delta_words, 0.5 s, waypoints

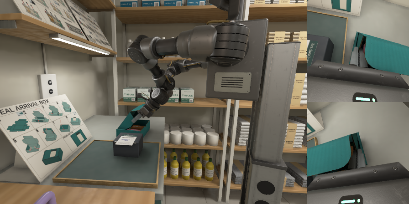R -59 275 1067, -68 71 18, 29 3 96, 2. L -107 273 885, -69 70 17, 21 -3 98, 2. Base. Camera 396, 0 18 98, 100 -1 0

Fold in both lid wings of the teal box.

R left 1 near 1 tipaway 0 open 12 L down 2 near 1 tipaway 0 close 2 B500500500
